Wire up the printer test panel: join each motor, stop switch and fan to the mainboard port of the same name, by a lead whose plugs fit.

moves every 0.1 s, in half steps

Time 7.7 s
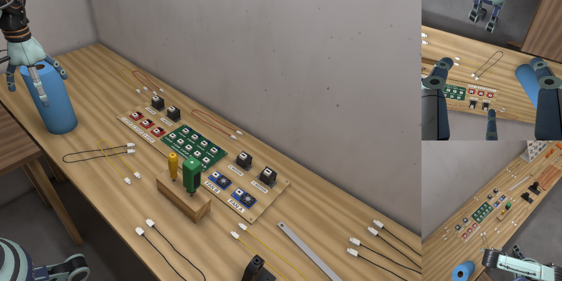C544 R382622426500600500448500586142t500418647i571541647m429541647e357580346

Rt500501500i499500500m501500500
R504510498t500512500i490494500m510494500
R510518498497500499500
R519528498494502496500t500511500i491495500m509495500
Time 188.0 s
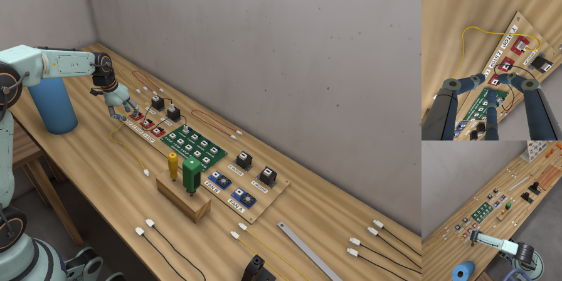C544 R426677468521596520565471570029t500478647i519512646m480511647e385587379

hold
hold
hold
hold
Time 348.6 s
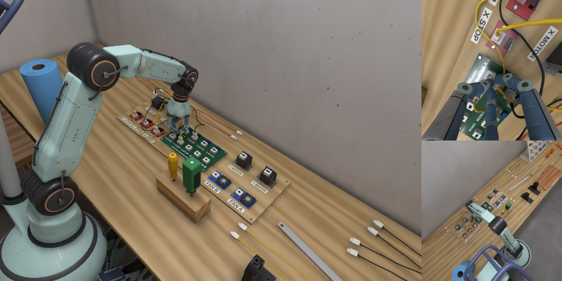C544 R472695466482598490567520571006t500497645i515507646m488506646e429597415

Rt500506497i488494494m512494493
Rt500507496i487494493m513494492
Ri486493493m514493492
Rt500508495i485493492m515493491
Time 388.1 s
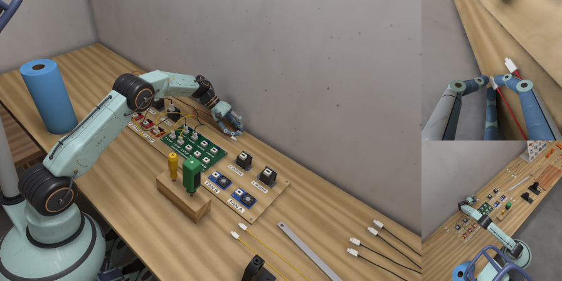C544 R539704478570560461447580529013t500486647i513506647m486507646e445633440

R500506500t500505500i500501500m499502500
R502506499t500505500
R502508499t500505500
Rt500505500m499503501
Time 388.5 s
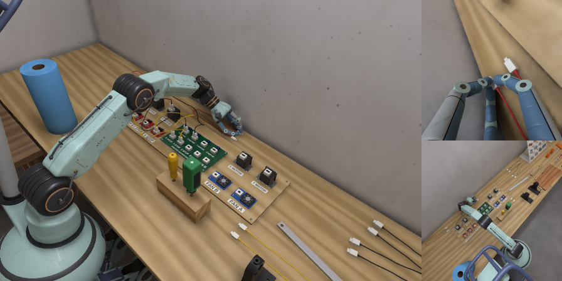C544 R539705478570560462448580529008t500492647i513505646m486505645e445633440

R500510500t500502498i496501499m503501500
Rt500507495i488496495m510497496
R502512499t500513491i481492489m518493490
Rt500515490i479492487m520493488
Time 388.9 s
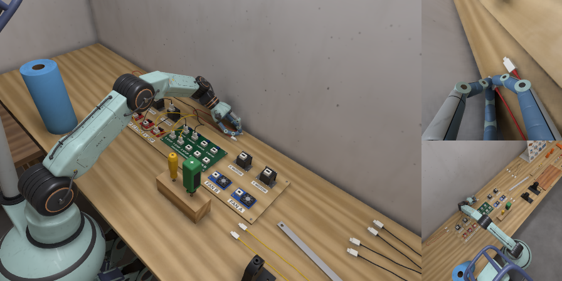C544 R539705478570560462448580529004t500494645i511502645m488503644e445633440

Rt500514491i480493488m519494489
hold
Rt500513492
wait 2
R500502500
R500496500
R500488500
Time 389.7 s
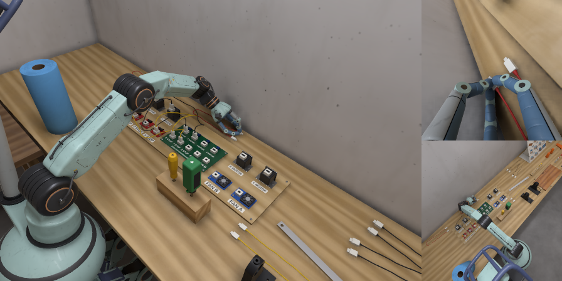C544 R539705478570560461447580529002t500496644i511503645m488503644e445633440

R500482500
R500486500t500510494i479492487m519493489
hold
hold
hold
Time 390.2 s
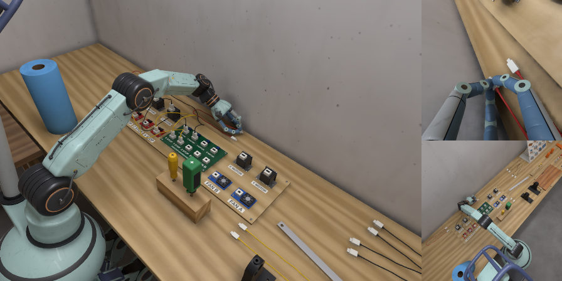C544 R539702478570560461447580529002t500496644i511503645m488504644e444632439

R498478496504502500500
R495454494512504501500
R493438490521508503500
R492432488531510505500
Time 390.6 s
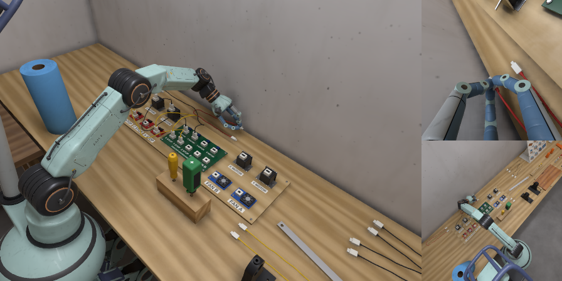C544 R538694477568564465448577537002t500496644i511503645m488504644e443625436

R492428488536512506500
R491428486535514504500m520494488
R491430486533514505500
R491428486535512504500
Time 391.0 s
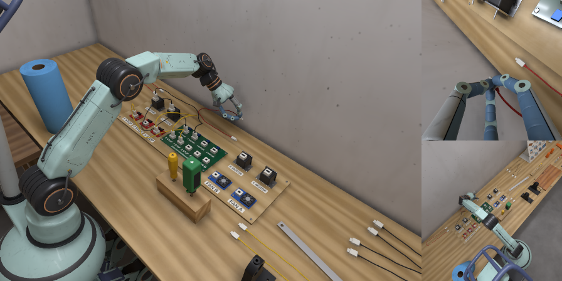C544 R536679474563574476450562561002t500496644i511503645m488504644e439612427

R491430485535512504500t500509495i478493486
R491430485535512504500
R491430486534512502500
R491428485536514501500
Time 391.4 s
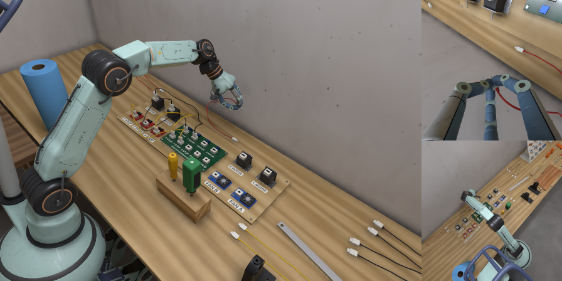C544 R534664472560579491456543579002t500496644i511503645m488504644e434602418

R491430485536514501500
R489430481536514501500
R482436475534512502500
R474440463533514505500
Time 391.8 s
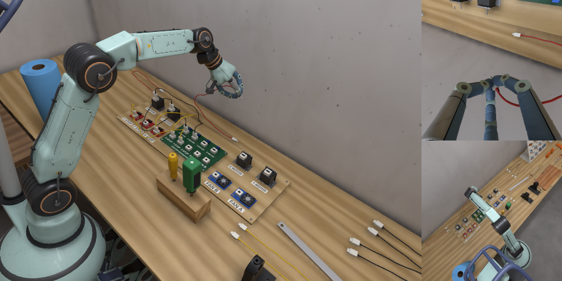C544 R532649468559580506464519591002t500496644i511503645m488504644e428594408

R464454451530516508500
R457470441529520511500
R453486436530522513500
R452496434528522513500t500508495i477493485m521494487
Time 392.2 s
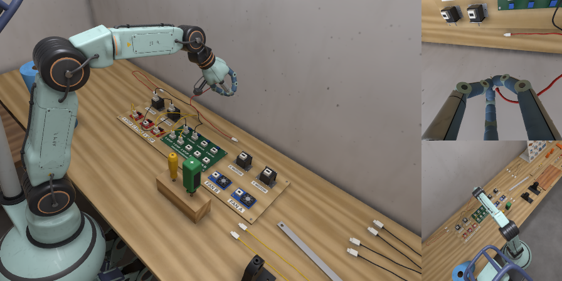C544 R523642456555582517477495597002t500496644i511503645m488504644e416585397

R452502434526522512500
R453508438524524513500
R458522442524526513500
R463538449523526516500
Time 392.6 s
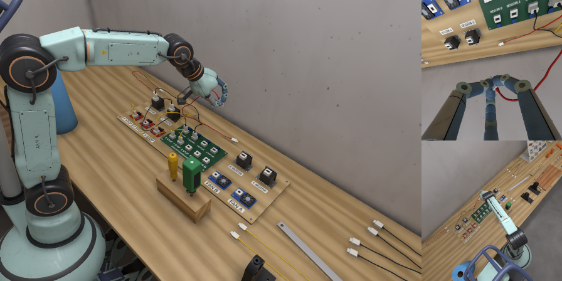C544 R513644443552582523496475597002t500496644i511503645m488504644e404581388

R472552458519524518500t500507496
R479562468518524520500
R485568476518526520500
R487570482518526520500
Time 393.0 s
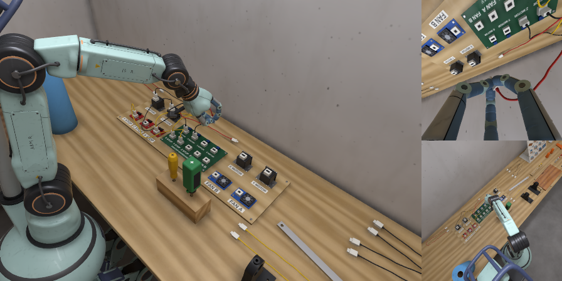C544 R508657435545585527519462591002t500496644i511503645m488504644e401581387

R488570484518526520500
R488570484517526518500
R490570483517528518500
R491572485516528519500
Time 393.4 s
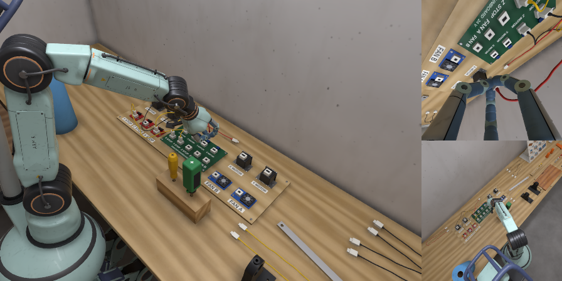C544 R505672432538587530542455579002t500496644i511503645m488504644e405581388

R492576488515526517500
R494574492512524516500
R497564495507514510500
R499552498
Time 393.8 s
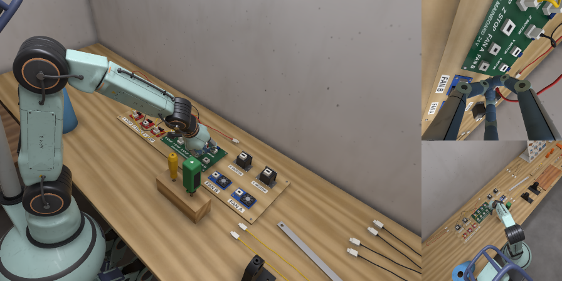C544 R503688430533589532559454566002t500496644i511503645m488504644e413583391

R497530499t500506497
R500512500
hold
Ri476493484m522494487
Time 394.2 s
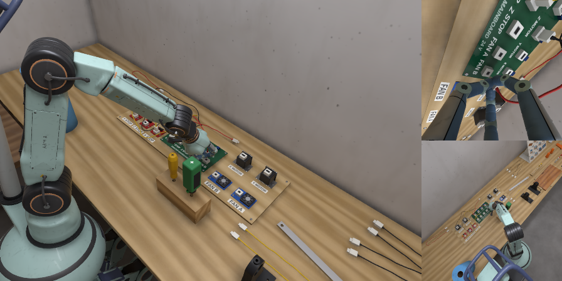C544 R503692430533589532559454567002t500496645i511503645m488504644e415584392

hold
hold
hold
hold
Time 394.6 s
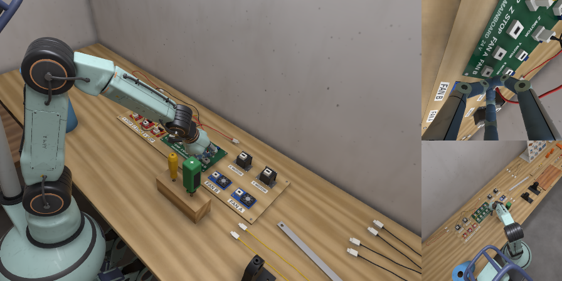C544 R503692430533589532559454567002t500496645i511503645m488504644e415584392

hold
hold
hold
hold
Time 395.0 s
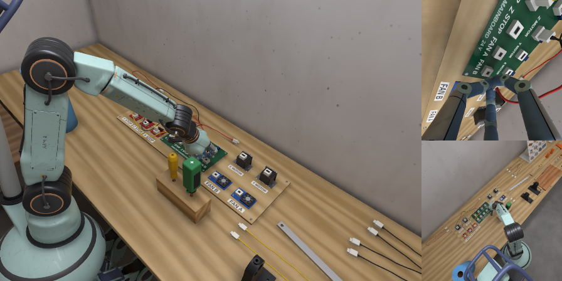C544 R503692430533589532559454567002t500496645i511503645m488504644e415584392

hold
hold
hold
hold
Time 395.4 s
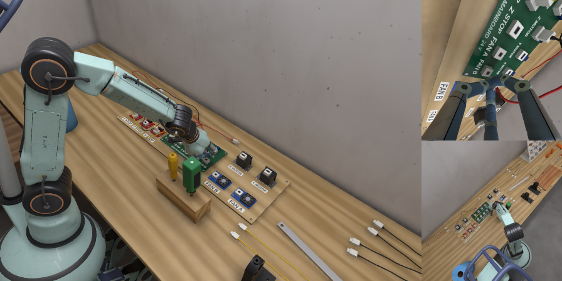C544 R503692430533589532559454567002t500496645i511503645m488504644e415584392

hold
hold
hold
Ri475494484m522494486
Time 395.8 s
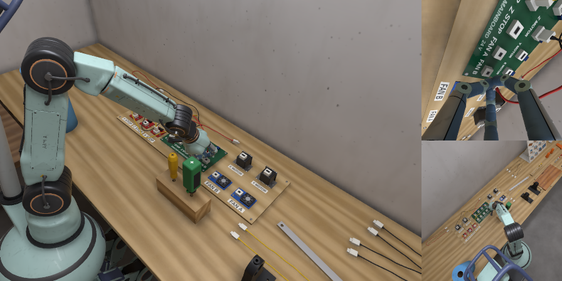C544 R503692430533589532559454567002t500496645i511503645m488504644e415584392

hold
hold
Ri475493483
hold
R498502501
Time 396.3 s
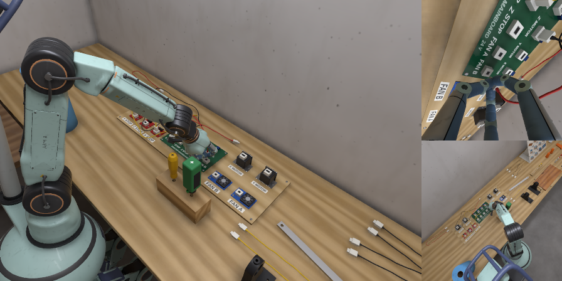C544 R503692430533589532559454567002t500496645i511503645m488504644e415584392

R498506501501502502500
R500510500
R500512500501502502500
R498512501
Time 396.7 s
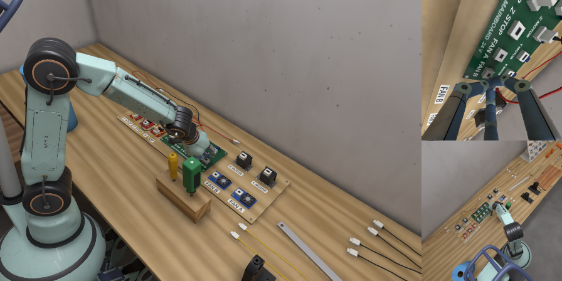C544 R503694430533589532560455566002t500496645i511503645m488504644e416584392

R498508501
R500504500m523493485
R500504500
R500506500
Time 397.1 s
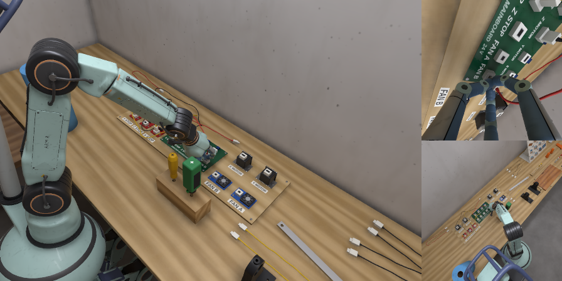C544 R503695430533589532560455565002t500496645i511503645m488504644e417585392

R500506500
R500506500
hold
hold
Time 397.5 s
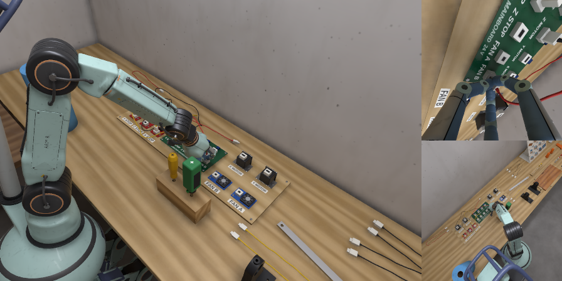C544 R503695430533589532560454565002t500496644i511503645m489504644e417585392

R500506500504500498500i474493482
R499508498510500493500
R499510498507500492500
R501508502495500504500
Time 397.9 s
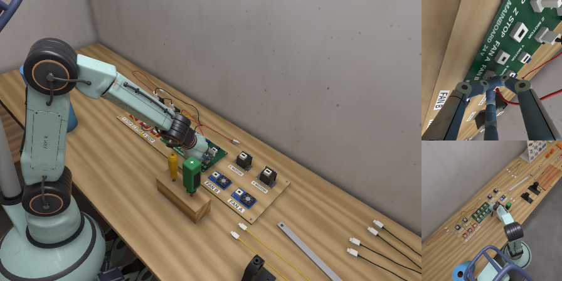C544 R503696429536586536559449563002t500496644i511503645m489504644e416584392

R504506505488500512500
R503510503500500500500
R499512498509500491500
R500508500499500503500
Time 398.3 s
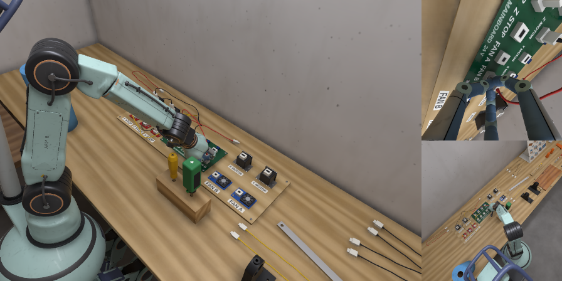C544 R503696429536586535559450563002t500497644i511504645m488504644e417584392

R504506505488500512500
R503508503494500505500
R500510500505500496500
hold
